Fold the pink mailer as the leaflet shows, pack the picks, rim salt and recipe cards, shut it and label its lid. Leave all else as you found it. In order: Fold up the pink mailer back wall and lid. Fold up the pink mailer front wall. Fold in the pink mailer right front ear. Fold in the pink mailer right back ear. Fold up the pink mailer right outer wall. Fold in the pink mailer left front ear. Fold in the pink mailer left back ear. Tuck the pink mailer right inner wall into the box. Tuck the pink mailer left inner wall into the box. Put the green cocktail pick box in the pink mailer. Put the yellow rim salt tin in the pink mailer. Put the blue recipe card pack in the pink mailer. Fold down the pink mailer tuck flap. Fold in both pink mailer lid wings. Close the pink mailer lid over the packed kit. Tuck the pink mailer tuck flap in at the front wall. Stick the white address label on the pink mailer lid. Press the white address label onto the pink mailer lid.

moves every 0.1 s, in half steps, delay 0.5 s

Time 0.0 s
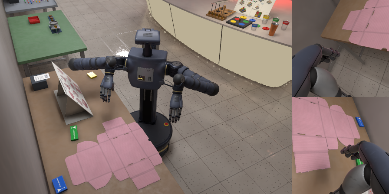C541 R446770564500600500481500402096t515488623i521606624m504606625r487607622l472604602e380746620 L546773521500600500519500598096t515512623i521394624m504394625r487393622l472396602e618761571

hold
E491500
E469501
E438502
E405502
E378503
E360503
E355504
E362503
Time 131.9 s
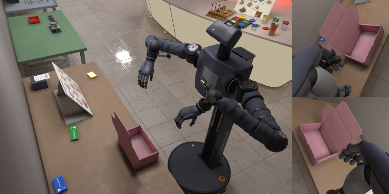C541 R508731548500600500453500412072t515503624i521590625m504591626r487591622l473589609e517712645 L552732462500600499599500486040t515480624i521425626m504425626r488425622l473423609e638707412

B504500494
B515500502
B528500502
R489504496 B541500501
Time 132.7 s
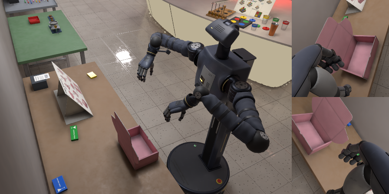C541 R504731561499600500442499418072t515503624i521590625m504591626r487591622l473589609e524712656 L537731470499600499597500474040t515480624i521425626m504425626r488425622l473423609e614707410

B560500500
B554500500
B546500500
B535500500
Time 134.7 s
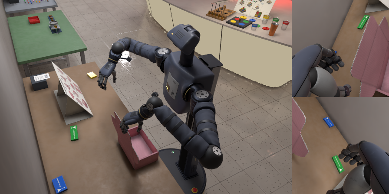C541 R445731540500600500436500423073t515503624i521591626m504591626r487591622l472591609e469713633 L486731452500600499597500474040t515480624i521425626m504425626r488425622l473423609e564707392

R427552472501524503500e482516462
R435570475499520502500e488522468
R440576479499518502500
R443578480499518502500
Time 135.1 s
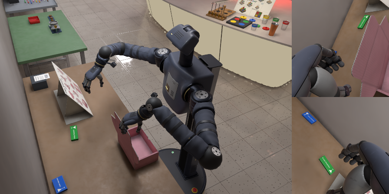C541 R424732532501600500421500438073t515503624i521591625m504591626r487591622l472592608e461715620 L486732451500600499597500474040t515480624i521425626m504425626r488425622l473423609e564707392

R446578479499518502500
R444578478499518502500
R444580478499516502500
R446580479499516502500
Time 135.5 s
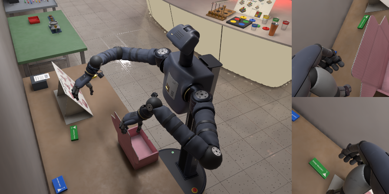C541 R410746526501600500413501451073t515503624i521591625m504591626r487591622l472592608e457720612 L486732451500600499597500474040t515480624i521425626m504425626r488425622l473423609e564707392

R450578480499516502500e493524453
R459580484499514502500
R472580490499510502500
R487580495
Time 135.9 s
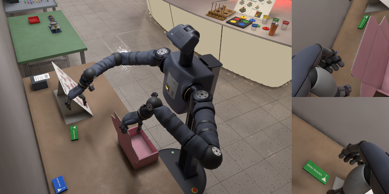C541 R398763522501600500407500463073t515503624i521591625m504591626r487591622l472592608e456727603 L486732451500600499597500474040t515480624i521425626m504425626r488425622l473423609e564707392

R494576498
R500576500
R500572500
R500544500
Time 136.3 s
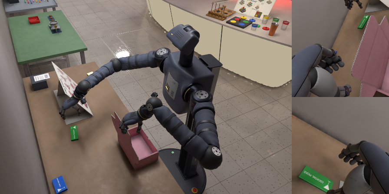C541 R389780518501600500404500472073t515503624i521591625m504591626r487591622l472592608e455733594 L486732451500600499597500474040t515480624i521425626m504425626r488425622l473423609e564707392

R500514500
hold
hold
hold
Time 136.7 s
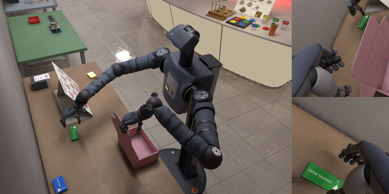C541 R388796518500600500404500473073t515503624i521591625m504591626r487591622l472592608e458740592 L486732451500600499597500474040t515480624i521425626m504425626r488425622l473423609e564707392

hold
R501498503
hold
hold
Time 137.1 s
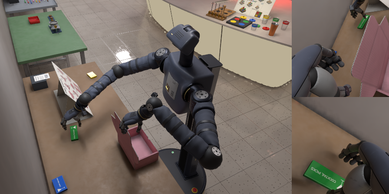C541 R388798518500600500404500473073t515503624i521591625m504591626r487591622l472592608e458741591 L486732451500600499597500474040t515480624i521425626m504425626r488425622l473423609e564707392

hold
R500522500
R498542499e502510488
R497548501
R497538501500502500500
R502534501
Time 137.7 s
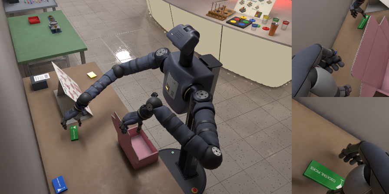C541 R388798518500600500404500473073t515503624i521591625m504591626r487591622l472592608e458741592 L486732451500600499597500474040t515480624i521425626m504425626r488425622l473423609e564707392

R500528500
R500526500
R500524500
R500516500
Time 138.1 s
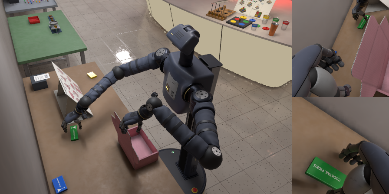C541 R388807519500600500404500473073t515503624i521591625m504591626r487591622l472592608e459744589 L486732451500600499597500474040t515480624i521425626m504425626r488425622l473423609e564707392

hold
hold
Rt500504500i500495500m500496500r500497500l500496501
Rt500505500i500494500m500495500r500496500l500495501
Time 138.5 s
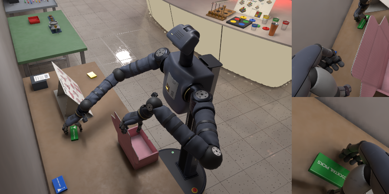C541 R388813519500600500404500474073t515503624i521591625m504591626r487591622l472592608e460746588 L486732451500600499597500474040t515480624i521425626m504425626r488425622l473423609e564707392

Ri500494500r500496500l500495501
Rt500504500i500494500m500495500r500496500l500499499
Rt500504500i500494500m500495500r500495500l499502499
Rt500504500i500495500m500495500l499503498
Rt500504500i500495500m500495500r500495500l499503498
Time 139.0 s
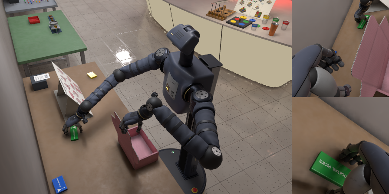C541 R388813519500600500404500474072t515504624i521590625m504590626r487591622l472591609e460746587 L486732451500600499597500474040t515480624i521425626m504425626r488425622l473423609e564707392

Rt500504500i500495500m500494499r500495500l499503498
Rt500504500i500495500m500494499r500495500l499508498
Rt500504500i500495500m500495500r500495500
Rt500504500i500495500m500495500r500495500
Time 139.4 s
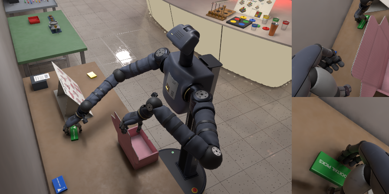C541 R388813519500600500404500474057t515510624i521581625m504582626r487584622l473583611e460746587 L486732451500600499597500474040t515480624i521425626m504425626r488425622l473423609e564707392

Rt500504500i500495500m500495500r500495500
Rt500500499i499500500m500499500r500494500
Rt500507499i500498499r500494500
Rt501514498i500495499m500498499
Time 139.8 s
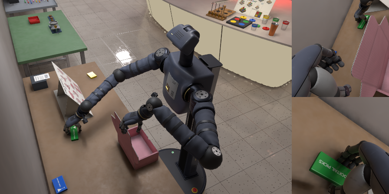C541 R388813519500600500404500474046t515514624i521575625m504576625r487578622l473586610e460746587 L486732451500600499597500474040t515480624i521425626m504425626r488425622l473423609e564707392

Rt501519497i500492498m500496498r500497499l500499500
Rm500496499r500496499
Ri500490498m500495499
R502496501t499517497l500498500
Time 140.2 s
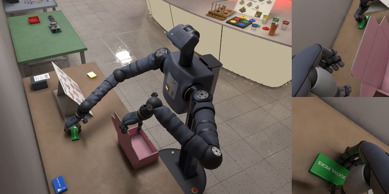C541 R388813519500600500404500474043t515515624i521573625m504573625r487572622l472590609e460746587 L486732451500600499597500474040t515480624i521425626m504425626r488425622l473423609e564707392

R502486501
R500470500
R500450500
R500432500i500491499r501497499l500498500
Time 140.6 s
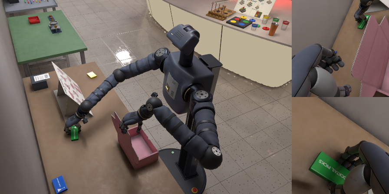C541 R388813519500600500404500474040t516517624i521572625m504572625r487571622l472589609e460746587 L486732451500600499597500474040t515480624i521425626m504425626r488425622l473423609e564707392

R500418500e485464518
R500412500e485460518
R500410500e487462514
R500410500l500499500e488464511
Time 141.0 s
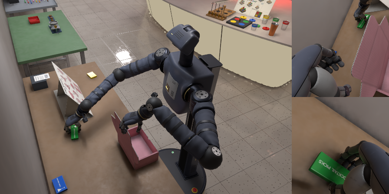C541 R388809519500600500404500474040t516517624i521572625m504572625r487571622l472587609e460744589 L486732451500600499597500474040t515480624i521425626m504425626r488425622l473423609e564707392

R504410501500498500500e489462513
R511412504500496500500
R526414509500492500500r500497499l500499500
R543416515501486498500
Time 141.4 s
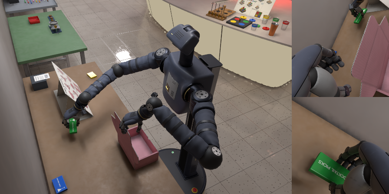C541 R388791519500600500404500474040t516517624i521572626m504572625r488571622l472585609e457737593 L486732451500600499597500474040t515480624i521425626m504425626r488425622l473423609e564707392

R554418521501484498500
R558422522500482500500
R560424521500480500500t499518497r500498499l500499500
R560424521501480498500e508462543
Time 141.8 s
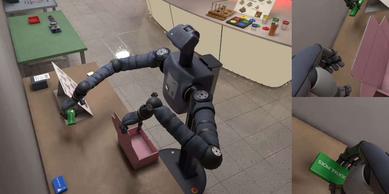C541 R390772519500600499404499472040t516517624i521572626m504572625r488571622l472584609e455729597 L486732451500600499597500474040t515480624i521425626m504425626r488425622l473423609e564707392

R560422521501482498500
R560422521501482498500
R566428523501480498500t499517497r501498500l500499500
R569438526501476498500
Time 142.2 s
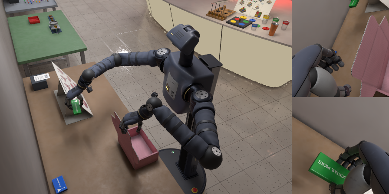C541 R401755524499600500408499460040t515517624i521572626m504572625r487572622l472583609e456723607 L486732451500600499597500474040t515480624i521425626m504425626r488425622l473423609e564707392

R579460529501474498500
R588480533501472498500
R594494535499472497500t501517497l500499500
R594498533498470499500
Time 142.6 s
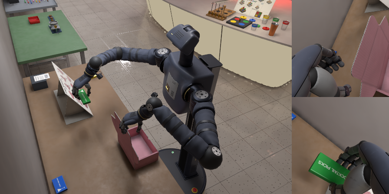C541 R415738528499600500415499448040t515517624i521572626m504572625r487572621l472582609e459716615 L486732451500600499597500474040t515480624i521425626m504425626r488425622l473423609e564707392

R596500533501470498500
R589500531501472498500
R555502519501482498500i499491498l500498500
R519502507
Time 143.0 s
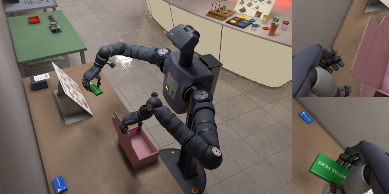C541 R432731535499600500427500432040t514517624i521572626m504572625r488573622l472582609e465714626 L486732451500600499597500474040t515480624i521425626m504425626r488425622l473423609e564707392

hold
hold
Rl500498500
hold
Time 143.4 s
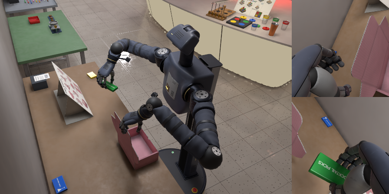C541 R451731542499600500442499419040t515517624i521572626m504572625r488573622l472581609e473713636 L486732451500600499597500474040t515480624i521425626m504425626r488425622l473423609e564707392

B500500502
B500500508
B500500517
B500500527
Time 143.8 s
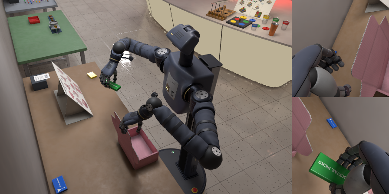C541 R452731542500600500443500418040t515517624i521572626m504572625r488573622l472579609e473713637 L485732451500600499597500474040t515480624i521425626m504425626r488425622l473423609e564707392

R501498496 B500500536
Rt501517497r500497499l500499500 L503500497 B500500545
B500500552
B500500558
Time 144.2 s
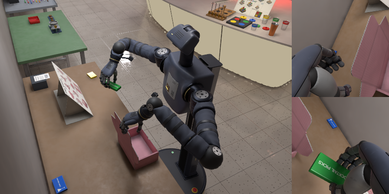C541 R452731541500600500444500417040t515517624i521572626m504572625r488573622l472577609e470713634 L487732450500600499597500475040t515480624i521425626m504425626r488425622l473423609e568707391

B500500564
R501500498r500498500l500498500 B500500570
B500500575
L503500500 B500500578
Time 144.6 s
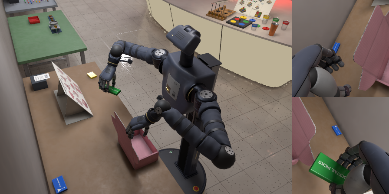C541 R452731527500600500454500411040t515517624i521572625m504572625r488572621l472577609e458713621 L497732441500600499599500487040t515480624i521425626m504425626r488425622l473423609e586707393

B500500580
B500500582
B500500582
B500500582
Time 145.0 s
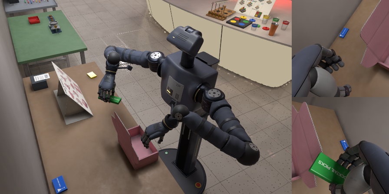C541 R455731504500600500473500404040t515517624i521572625m504572625r488572622l472576609e442713596 L517732429500600499600500507040t515480624i521425626m504425626r488425622l473423609e615707399

B500500580
B500500577
B500500573
B500500569
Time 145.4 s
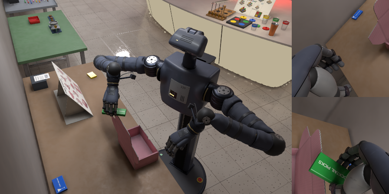C541 R466731477500600500497500400040t515517624i521572625m504572625r488572622l472575609e431713563 L543732420500600500595500531040t515480624i521425626m504425626r488425622l473423609e646707415

B500500563
B500500556
B500500549
B500500541
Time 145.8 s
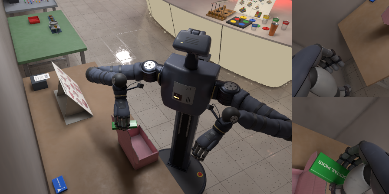C541 R482731455500600500520500402040t515517624i521572625m504572625r488572622l472575609e427713531 L571732417500600500585500552040t515480624i521425626m504425626r488425622l473423609e671707436

L498500500 B500500533
R496500503 B500500524
L498500498 B500500515
hold
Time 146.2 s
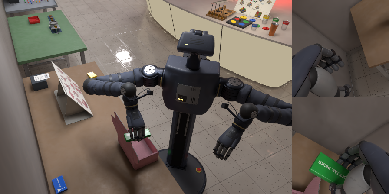C541 R497731440500600500538500407040t515517624i521572625m504572625r488572622l472575609e430713506 L592732419500600500574500567040t515480624i521425626m504425626r488425622l473423609e686707455

L496498501 B495500501
B486500499
L501498504 B475500499
B465500500
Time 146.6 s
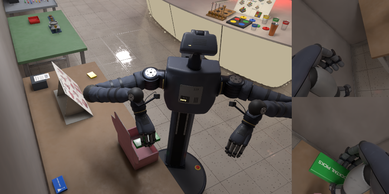C541 R506731435499600500546500411040t515517624i521572625m504572625r488572622l472575609e432713496 L602732422500600500568500573040t515480624i521425626m504425626r488425622l473423609e692707464

R501494510 B456500500
B448500500
B442500500
B437500500
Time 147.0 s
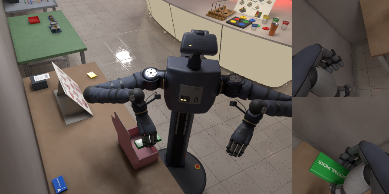C541 R506732437500600500546501411040t515517624i521572625m504572625r488572622l472575609e433713502 L603732425501600500568499574040t515480624i521425626m504425626r488425622l473423609e692707470

B434500500
B432500500
B432500501
B433500501
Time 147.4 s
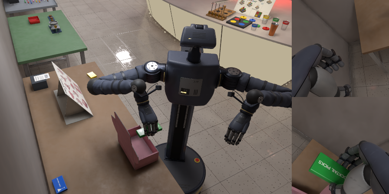C541 R509731458500600500546500411040t515517624i521572625m504572625r488572622l472575609e436713523 L606732445501600500568500574040t515480624i521425626m504425626r488425622l473423609e695707491

B436500500
B441500500
B447500500
B454500500
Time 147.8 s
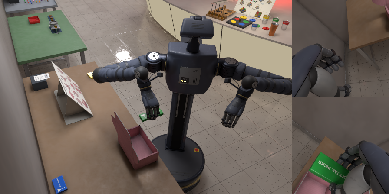C541 R513731487500600500546500411040t515517624i521572625m504572625r488572622l472575609e439713552 L609732474501600500568500574040t515480624i521425626m504425626r488425622l473423609e699707520

B463500500
B473500500
B483500500
hold
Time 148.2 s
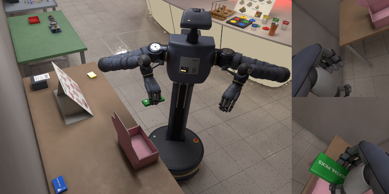C541 R516731513500600500547500411040t515517624i521572625m504572625r488572622l472575609e443713577 L613731501501600500567500574040t515480624i521425626m504425626r488425622l473423609e702707546

B499500499
B501500497
hold
hold
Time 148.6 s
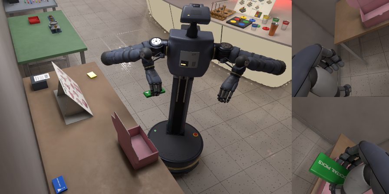C541 R518731528500600499547500411040t515517624i521572625m504572625r488572622l472575609e444713590 L615731516501600499567500574040t515480624i521425626m504425626r488425622l473423609e704707558

hold
hold
hold
R486530476
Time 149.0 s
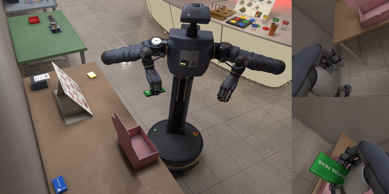C541 R518731528500600500546500411040t515517624i521572625m504572625r488572622l472575609e444713591 L614732516501600500568500573040t515480624i521425626m504425626r488425622l473423609e704707558

R473560454
R467576444
R467574444
R469574444
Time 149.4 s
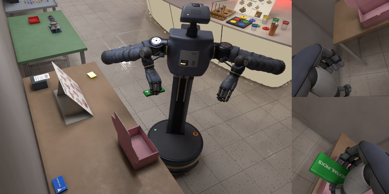C541 R518731529500600500546500411040t515517624i521572625m504572625r488572622l472575609e444713591 L614732516501600500568500573040t515480624i521425626m504425626r488425622l473423609e704707558

R470572446
R470572446
R467574444
R467574444
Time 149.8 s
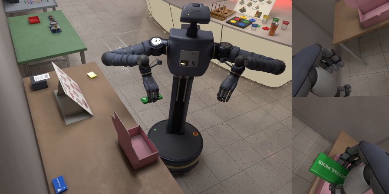C541 R512743519500600500546501411040t515517624i521572625m504572625r488572622l472575609e444719592 L614732516501600500568500573040t515480624i521425626m504425626r488425622l473423609e704707558

R467572444
R470572446500498500500
R470572446e519524475
R470568450t500517497i501490498r499498500l500499500e519522475
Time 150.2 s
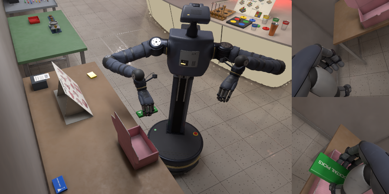C541 R506759507500600500546501411040t515517624i521572625m504572625r488572622l472575609e446725590 L614732516501600500568500573040t515480624i521425626m504425626r488425622l473423609e704707558

R471562458e517522479
R474556472
R477546481
R487526492
